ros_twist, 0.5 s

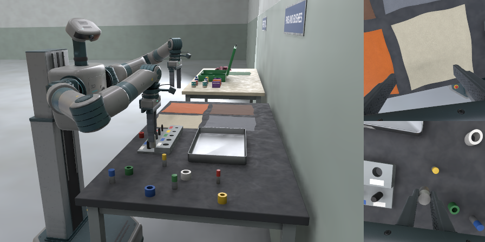R 460 -250 113, -1 -1 -100, 1 -100 1, 25. L 422 435 190, 0 0 -100, -9 -100 0, 128. Base. Camera 799 -1440 534, -17 95 -28, 98 18 -1

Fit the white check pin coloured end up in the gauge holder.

right_twist: {linear: {x: 0.029, y: 0.188, z: -0.005}, angular: {x: 0.00, y: 0.00, z: 0.00}}
right_gripper: {position: 0.000}
left_twist: {linear: {x: 0.000, y: 0.002, z: -0.001}, angular: {x: 0.00, y: 0.00, z: 0.00}}
left_gripper: {position: 0.128}
cmd_vel: {linear: {x: 0.000, y: 0.000}, angular: {z: 0.000}}
